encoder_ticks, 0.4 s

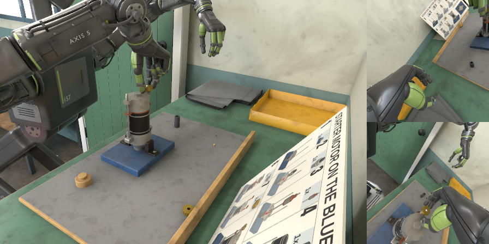R joints 119 46 -87 90 132 -82 -32, 433 -140 206, -1 1 -100, 12 99 1, 28, tips 15 25 124, 23 68 125, 6 68 125, -10 39 64, -21 39 58. L joints -41 138 62 77 129 -69 -10, 529 210 239, 0 0 -100, -76 65 0, 33, tips 15 -23 125, 24 -70 125, 6 -71 125, -10 -40 66, -22 -39 59. Torso joints 256. Base. Camera 678 -728 427, -21 87 -46, 96 26 5
3403,2572,1056,3067,3550,1116,1688,28,15,25,124,23,68,125,6,68,125,-10,39,64,-21,39,58,1584,3622,2757,2921,3512,1260,1931,33,15,-23,125,24,-70,125,6,-71,125,-10,-40,66,-22,-39,59,256,0,0,2048

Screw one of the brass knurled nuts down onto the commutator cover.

3340,2468,1107,2901,3640,915,1362,27,15,25,124,23,69,125,6,67,125,-10,40,65,-21,39,59,1587,3623,2758,2921,3513,1258,1932,32,15,-23,125,24,-70,125,6,-71,126,-10,-41,65,-21,-39,59,255,0,0,2048
